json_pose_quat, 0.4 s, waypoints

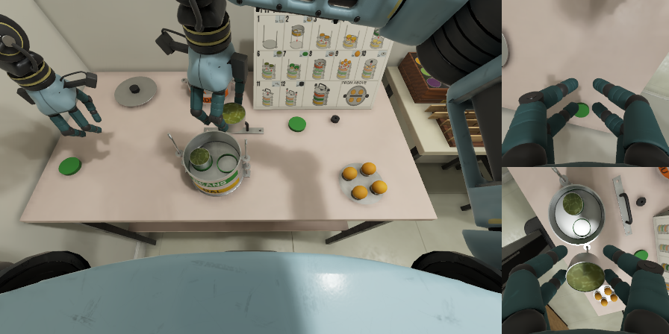R 397 57 264, 0 -1 -100, 93 -38 0, 44, tips 19 -30 131, 19 30 131, -19 32 131, -19 -32 131. L 443 401 160, 0 0 -100, -95 -32 0, 17, tips 18 17 131, 19 -17 131, -19 -17 131, -19 17 131. Base. Head 0 63. Camera 117 3 575, 45 0 -89, 0 -100 0
{"right": {"position": [0.397, 0.057, 0.264], "rotation": [0.002, 0.831, 0.557, -0.004], "gripper": 0.044, "thumb": [0.019, -0.030, 0.131], "index": [0.019, 0.030, 0.131], "middle": [-0.019, 0.032, 0.131], "ring": [-0.019, -0.032, 0.131]}, "left": {"position": [0.443, 0.401, 0.160], "rotation": [0.001, -0.811, 0.585, -0.001], "gripper": 0.017, "thumb": [0.018, 0.017, 0.131], "index": [0.019, -0.017, 0.131], "middle": [-0.019, -0.017, 0.131], "ring": [-0.019, 0.017, 0.131]}, "base": [0.000, 0.000, 0.000], "head": [0.000, 1.098]}

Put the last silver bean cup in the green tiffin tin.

{"right": {"position": [0.390, 0.086, 0.169], "rotation": [0.001, 0.744, 0.668, 0.000], "middle": [-0.019, 0.014, 0.127], "ring": [-0.019, -0.013, 0.127]}, "left": {"position": [0.443, 0.400, 0.161], "ring": [-0.019, 0.018, 0.131]}, "head": [-0.001, 1.095]}
